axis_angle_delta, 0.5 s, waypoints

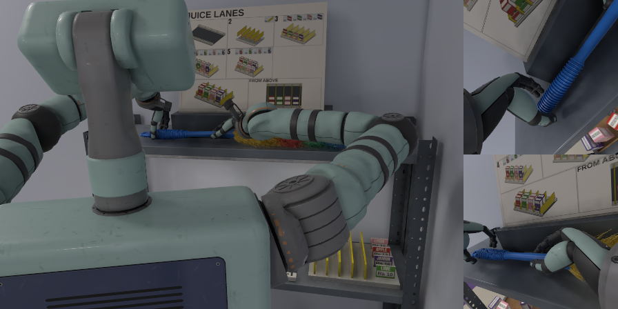R 592 -148 402, 40 78 -48, 91 -39 13, 7, tips 12 27 104, 17 49 104, 3 44 105. L 660 12 401, 19 17 -97, -92 38 -12, 48, tips 12 -9 104, 17 -70 105, 4 -70 105. Base. Camera -430 -94 648, 95 -9 -29, -11 -99 -4

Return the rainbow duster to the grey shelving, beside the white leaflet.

right position: -0.3 -0.5 -0.6; rotation: -0.93 0.38 0.05 1.4; gripper: 1.2; thumb: 0.0 -0.2 0.0; index: 0.0 0.2 0.0; middle: 0.0 0.3 0.0
left position: 0.0 0.0 0.0; gripper: 4.8; thumb: 0.0 0.0 0.0; index: 0.0 0.0 0.0; middle: 0.0 0.0 0.0
base: 0.0 0.0 0.0
